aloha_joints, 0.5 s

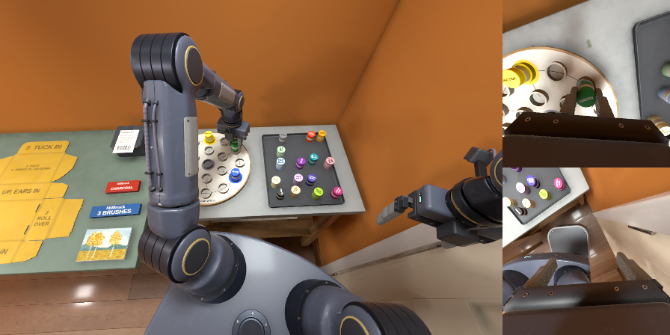R joints -19 -16 -2 120 -20 83 21, 261 -228 314, 0 0 -100, 0 -100 0, 110. L joints -3 42 -18 95 -11 41 1, 496 283 63, 0 0 -100, 5 -100 0, 31. Torso joints 530. Base. Head 22 58. Camera 36 26 729, 49 20 -85, 38 -93 0
[-0.054, 0.737, -0.321, 1.651, -0.196, 0.719, 0.014, 0.28, -0.340, -0.280, -0.030, 2.094, -0.342, 1.447, 0.375, 1.00, 0.530, 0.000, 0.000, 0.000, 0.386, 1.015]

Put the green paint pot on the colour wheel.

[-0.040, 0.771, -0.318, 1.651, -0.194, 0.684, 0.013, 0.40, -0.340, -0.281, -0.030, 2.095, -0.342, 1.447, 0.375, 1.00, 0.530, 0.000, 0.000, 0.000, 0.385, 1.014]
